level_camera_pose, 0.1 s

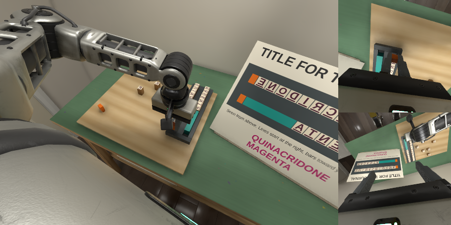R 166 33 250, 0 100 0, -85 0 52, 110. L 13 424 267, 0 100 0, -90 0 44, 17. Base. Head 32 53. Camera 496, 0 80 60, 100 0 0
R541508312500600500415500552110 L503606317500600500410500544017 B500500500 E500500

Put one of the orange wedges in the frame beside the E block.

L504608317500600500410500544010
